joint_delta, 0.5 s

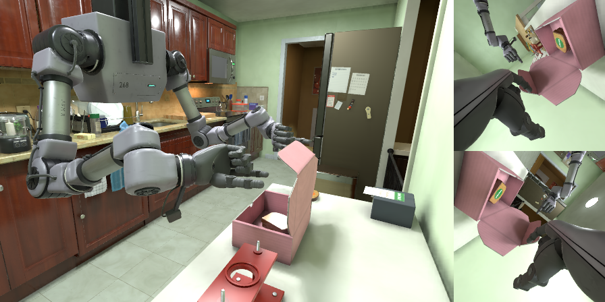R joints 9 18 109 83 -51 -142, 603 -185 234, 97 23 -1, -23 97 -2, 52, tips 15 1 125, 25 91 126, 5 43 74, -11 40 66, -27 38 59. L joints 10 18 108 84 -52 -143, 606 183 234, 97 -25 -1, 25 97 2, 51, tips 15 -1 125, 25 -91 126, 5 -43 75, -11 -40 66, -27 -38 60. Torso joints 611. Base. Camera 765 -640 404, -45 86 -24, 88 47 2

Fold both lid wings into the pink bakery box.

R543531487327466659501t500500500i500501500m500500501r500500500l500500500 L543527486329471649499t500500500i500499500m500500500r500500500l500500500 B500500500
